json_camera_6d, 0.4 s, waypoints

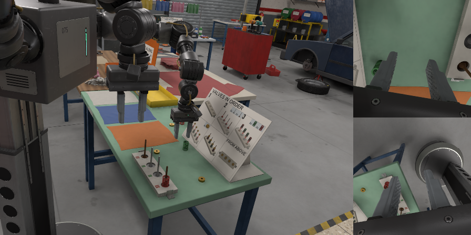R -108 -2 671, -11 91 41, -93 6 -37, 36. L 24 76 1212, -10 91 40, -94 5 -35, 44. Base. Camera 697, 11 -91 -41
{"right": {"position": [-0.108, -0.002, 0.671], "rotation": [0.356, 0.420, -0.835, -0.929, 0.058, -0.367], "gripper": 0.036}, "left": {"position": [0.024, 0.076, 1.212], "rotation": [0.332, 0.415, -0.847, -0.937, 0.046, -0.345], "gripper": 0.044}, "base": [0.000, 0.000, 0.000]}

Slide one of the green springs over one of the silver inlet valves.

{"right": {"position": [-0.108, -0.002, 0.671], "rotation": [0.356, 0.420, -0.835, -0.929, 0.057, -0.367], "gripper": 0.036}, "left": {"position": [0.042, 0.065, 1.287], "rotation": [0.444, 0.411, -0.796, -0.890, 0.099, -0.445], "gripper": 0.044}, "base": [0.000, 0.000, 0.001]}
